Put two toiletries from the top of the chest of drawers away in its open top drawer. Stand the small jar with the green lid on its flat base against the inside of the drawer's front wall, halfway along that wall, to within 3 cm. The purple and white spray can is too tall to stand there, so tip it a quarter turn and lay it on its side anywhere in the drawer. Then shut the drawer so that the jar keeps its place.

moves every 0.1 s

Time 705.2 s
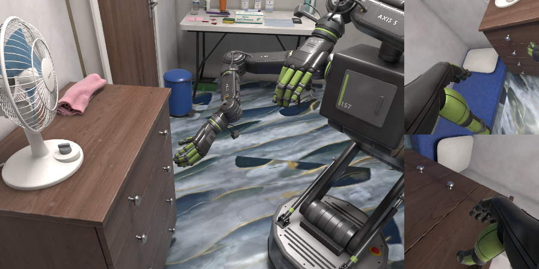C535 R486660451411544511500524403073t515503624i521590625m504591625r487591622l473592608e537615542 L560585419500600499580500560096t515512623i521394624m504394625r487393622l472396602e633554380

hold
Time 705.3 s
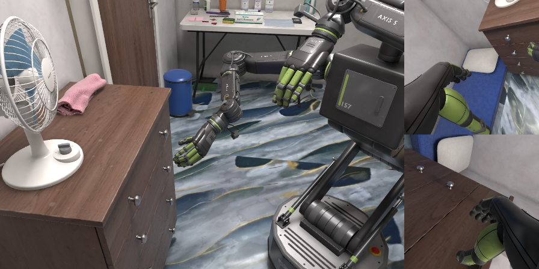C535 R486660451411544511500524403073t515503624i521590625m504591625r487591622l473592608e537615542 L560585419500600499580500560096t515512623i521394624m504394625r487393622l472396602e633554380

done
